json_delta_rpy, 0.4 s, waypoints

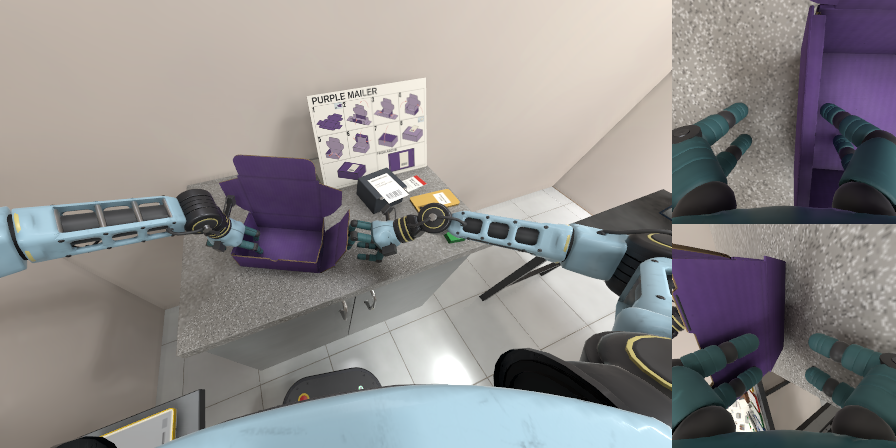R 432 -102 56, 17 80 -58, -12 -56 -82, 41, tips 19 -29 113, 19 29 113, -19 28 113, -19 -29 113. L 515 201 25, 29 0 -96, -23 -97 -7, 68, tips 19 42 128, 19 -42 127, -19 -43 127, -19 62 127. Base. Camera 128 -13 565, 60 -10 -79, -16 -99 0

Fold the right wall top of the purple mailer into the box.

{"right": {"position": {"x": -9.7, "y": 1.6, "z": 1.5}, "rotation": {"roll": -0.3, "pitch": 0.1, "yaw": -2.2}, "grip": 0.36, "thumb": {"thumb_x": -0.1, "thumb_y": 0.3, "thumb_z": 0.1}, "index": {"index_x": 0.0, "index_y": 0.2, "index_z": 0.0}, "middle": {"middle_x": 0.0, "middle_y": 0.3, "middle_z": -0.1}, "ring": {"ring_x": 0.0, "ring_y": 0.7, "ring_z": -0.7}}, "left": {"position": {"x": -15.4, "y": -3.0, "z": 8.3}, "rotation": {"roll": 3.3, "pitch": 12.4, "yaw": 0.4}, "thumb": {"thumb_x": 0.0, "thumb_y": -0.4, "thumb_z": -0.4}, "index": {"index_x": 0.0, "index_y": 0.2, "index_z": 0.0}, "middle": {"middle_x": 0.0, "middle_y": 0.0, "middle_z": -0.2}, "ring": {"ring_x": 0.0, "ring_y": -18.6, "ring_z": -0.2}}}
